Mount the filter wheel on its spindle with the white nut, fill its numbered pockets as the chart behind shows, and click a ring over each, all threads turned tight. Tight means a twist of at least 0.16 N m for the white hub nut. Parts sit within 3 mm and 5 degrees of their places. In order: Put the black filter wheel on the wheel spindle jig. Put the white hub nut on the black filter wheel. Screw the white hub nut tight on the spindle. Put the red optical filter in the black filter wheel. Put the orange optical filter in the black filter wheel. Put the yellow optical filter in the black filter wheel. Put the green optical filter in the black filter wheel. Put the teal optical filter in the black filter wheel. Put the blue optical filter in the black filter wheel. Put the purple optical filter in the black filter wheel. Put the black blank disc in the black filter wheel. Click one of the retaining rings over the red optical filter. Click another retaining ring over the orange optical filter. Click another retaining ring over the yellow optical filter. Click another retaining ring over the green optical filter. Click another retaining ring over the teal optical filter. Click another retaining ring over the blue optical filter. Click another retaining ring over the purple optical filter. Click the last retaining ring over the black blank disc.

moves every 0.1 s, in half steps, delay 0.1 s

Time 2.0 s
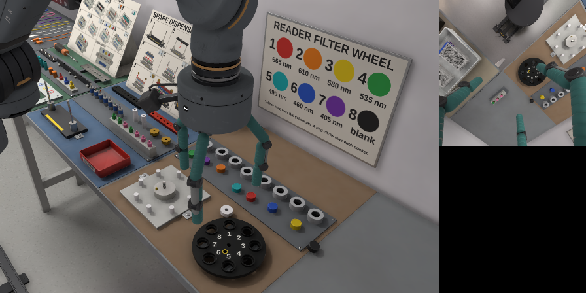C536 R496610360500600500433500574128e444521383

hold
B500496504
B500486513
B500473526
B499460538
B498449548
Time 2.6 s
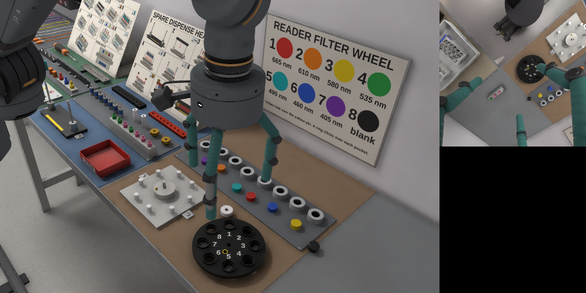C536 R505610363500600500428500569128e451521382

B496441555
B493439558
B491440558
B489444555
B488451548
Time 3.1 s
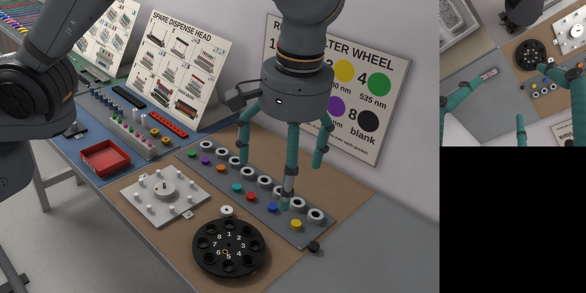C536 R527610369500600500416500554128e468521378

B489461539
B492473527
B495487514
hold
hold
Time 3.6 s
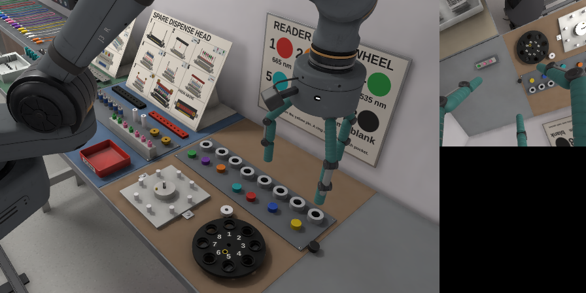C536 R537611372499600500411500545128e479521375

hold
hold
hold
hold
hold
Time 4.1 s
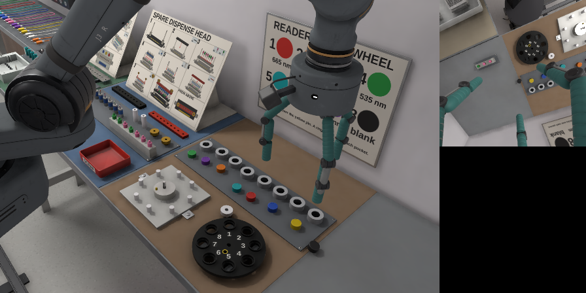C536 R536610372500600500411500545128e479521376

hold
hold
hold
R500504500
R500512500e500514500
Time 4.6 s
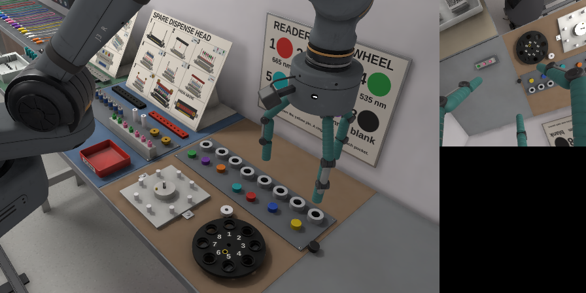C536 R536611372500600500411500545128e479521376

R500526500e500528500
R500538500e500538500
R500548500e502542500
R500552500e502544500
R500548500e500542500
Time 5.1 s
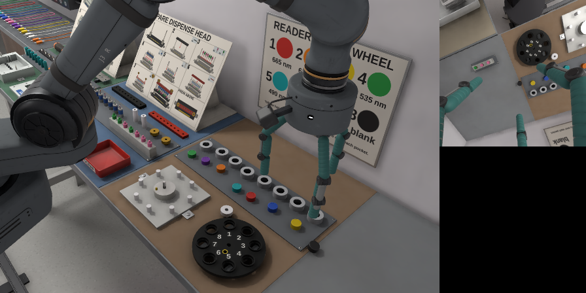C536 R536621372500600500411500545128e479530376

R500544500e500542500
R500538500e498540500
R500538500e498540500
R500540500e500540500
R500542500e500540500
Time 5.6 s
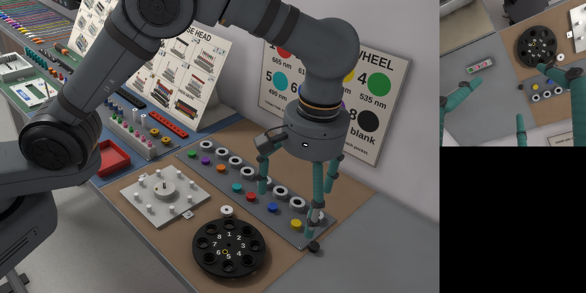C536 R536633372500600500411500545128e479542376

R500540502e500540500
R500540502e500540500
R500540500e500540500
R500540498e500540500
R500538500e498540500
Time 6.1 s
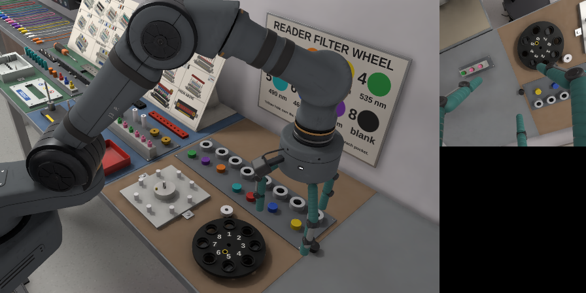C536 R536644372500600500411500545128e479553376

R500532500e498540500
R500522500e496534499
R500510500
hold
hold
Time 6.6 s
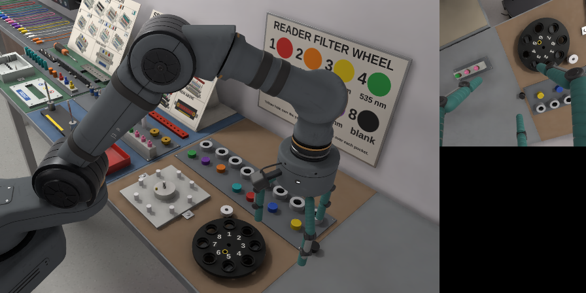C536 R536649373500600500411500545128e479559376

hold
hold
R484504512500498500489
R470508526500496500500
R456516539500492500500
R447528545500490500500
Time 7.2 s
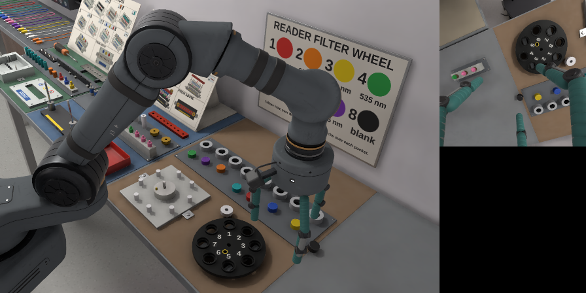C536 R533650375500600500410500544123e476557377

R438544552500490500500
R436554556500490500500
R443554551500490500500
R454550542500490502500
R468542528500492502500
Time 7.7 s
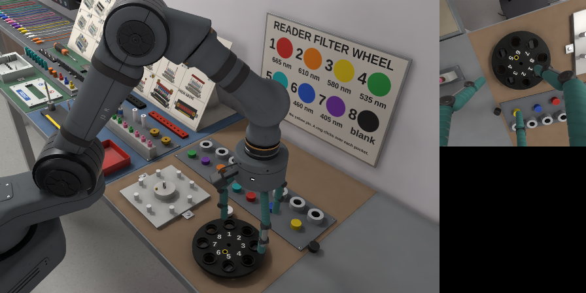C536 R516662390501600500406501534117e468554388

R479534517500494500500
R489518509
R496506503
hold
hold
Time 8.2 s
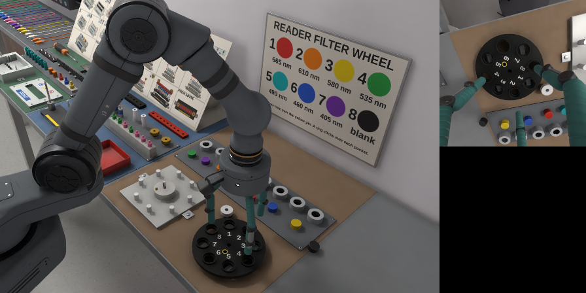C536 R512668393500600500405500531117e468554390

R502512498
R504524501
R502528500500500502500
R500524500
R500518500
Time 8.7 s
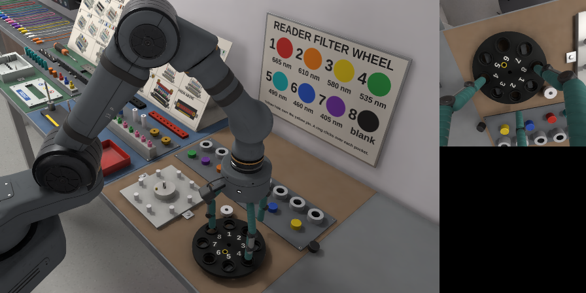C536 R513674393499600500405499531117e472557390

R500516500
R500514500
R500510500
hold
hold
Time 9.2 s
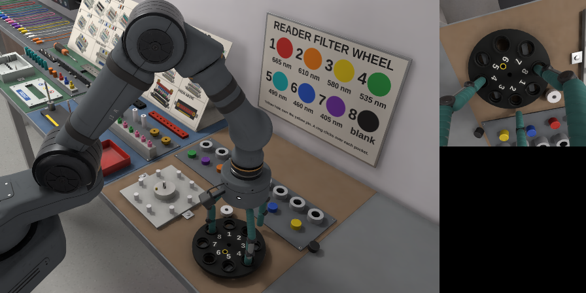C536 R513677393499600500405500531117e474558390

R500500500500500500485
R500502500
hold
hold
hold
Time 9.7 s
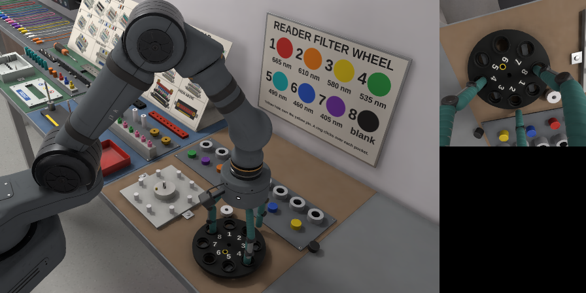C536 R513677393499600500405499531112e474558390

hold
hold
hold
R500486500
R497472504
R481466518500514500500
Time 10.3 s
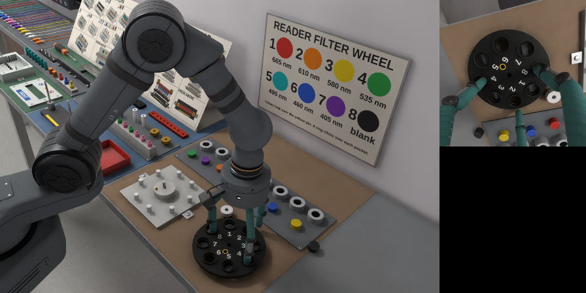C536 R513676393499600500405500531111e473558390

R463464535500528500500
R446468553500534500500
R435470564500536500500
R421472574500538502500
R414474581500538502500
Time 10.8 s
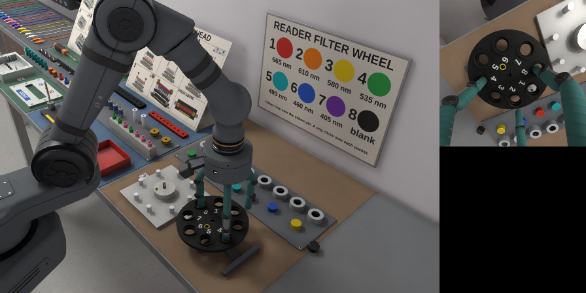C536 R500667406501600501417500556111e456550399

R414480583500536502500
R419486580500536502500
R428494569500538502500
R442502557500538502500
R458510543502532502500
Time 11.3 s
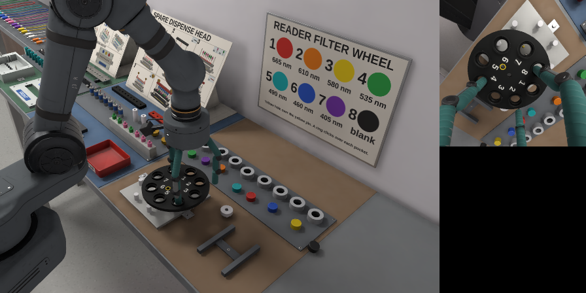C536 R480663427501600500442501581111e439548410

R472514529502522502500
R486508514500512502500
hold
hold
R500498498
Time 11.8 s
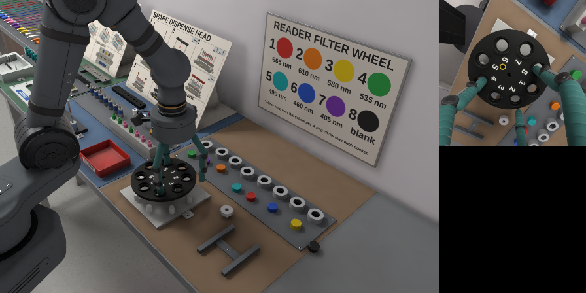C536 R474666432501600500454500589111e438549413

hold
R498502500
R500506500
R500508500
R500510500
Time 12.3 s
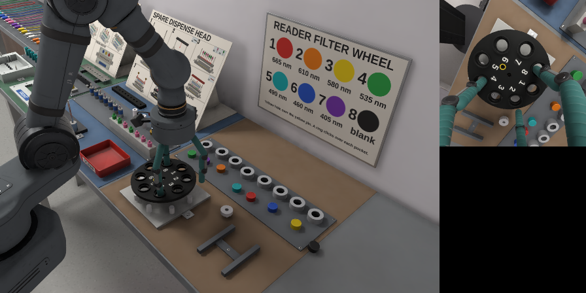C536 R474667432501600500454500589111e439549413

R498510500
R498508500
R500508500
R500508500
R500510500
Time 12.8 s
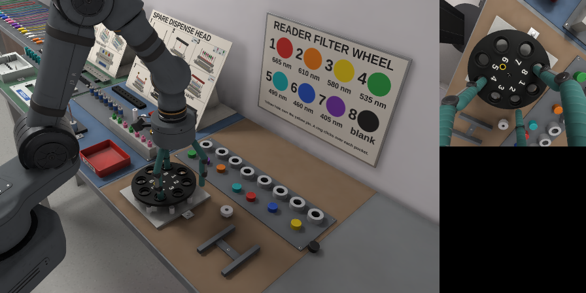C536 R474670432501600500454500589111e441550415

R500508500
R498508500
R500506500
R500506500
R500504500
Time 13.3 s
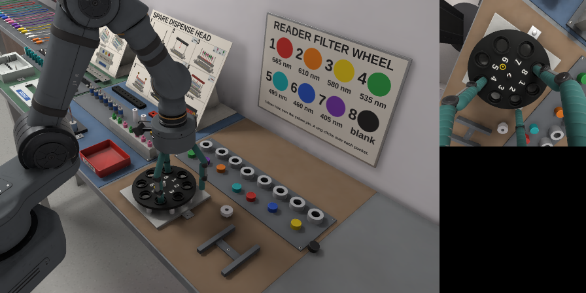C536 R474673432501600500454500589111e443551416

hold
hold
R500504500502500500510
R500502500500500498506
R500500500
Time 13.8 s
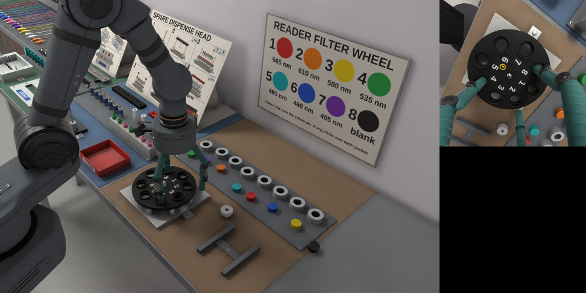C536 R474673432500600501454500589115e443551415

R498492500500500500500
R498476498
R502460498500498500460
R517452492500480500460
R537456483500460500460
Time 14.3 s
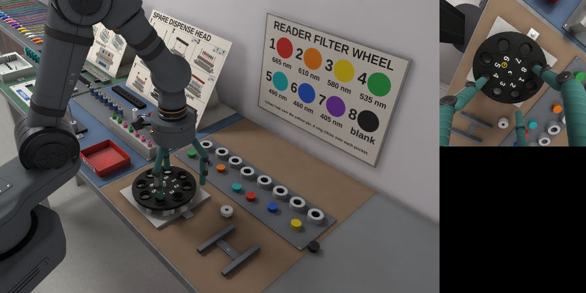C536 R475667432501600500452500588111e440549413

R563474468500442500460
R582494459500432500460
R591512454500426502460
R587522455500426500463
R574528462500424500500
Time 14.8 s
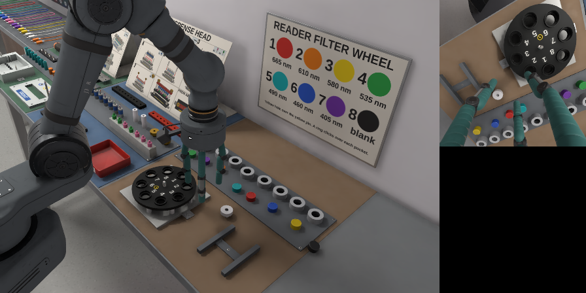C536 R496665421500600501409500540063e454551405

R558530472500426498500
R541528481500438498500
R528524488500452498500
R513514494500474498500
R504504497500492498500
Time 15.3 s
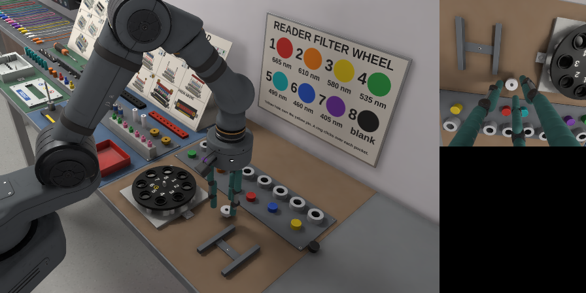C536 R506671416500600500400500491044e466556402

hold
R500500500
R500504500
R500512502
R500520502
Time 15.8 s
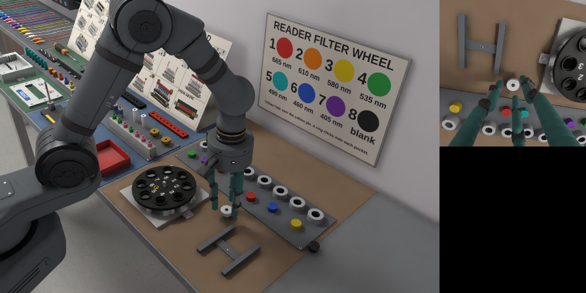C536 R506673416500600500400500491044e467556402

R500522502498500500500
R500516500498500500477
R500508500
R500504498
hold
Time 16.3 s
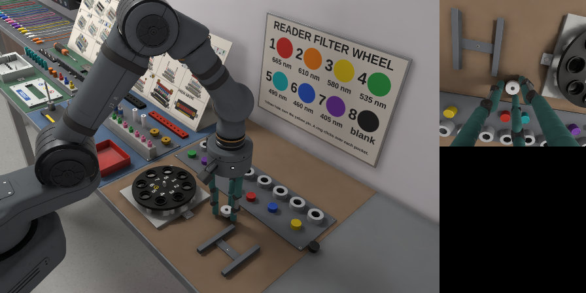C536 R506676416500600500400500491032e469558403

hold
hold
hold
hold
R498486502500498500490
